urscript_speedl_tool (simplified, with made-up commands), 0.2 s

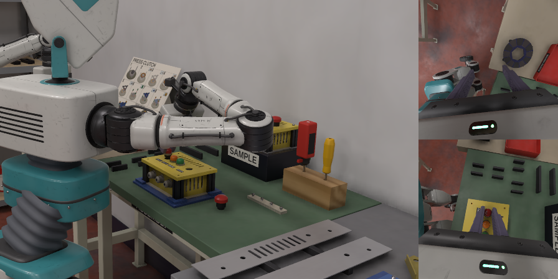R -112 479 1580, -30 87 40, 80 0 60, 21. L -509 430 1756, 0 100 0, 50 0 87, 84. Base. Camera 598, 1 27 96, 100 -3 0

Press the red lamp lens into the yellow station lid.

right: speedl(in_tool([-0.028, 0.000, 0.048, 0.00, 0.00, 0.00]), a=5)
right: rq_move(252)
left: speedl(in_tool([0.000, 0.000, 0.000, 0.00, 0.00, 0.00]), a=5)
left: rq_move(88)
set_base([0.000, 0.000, 0.00])
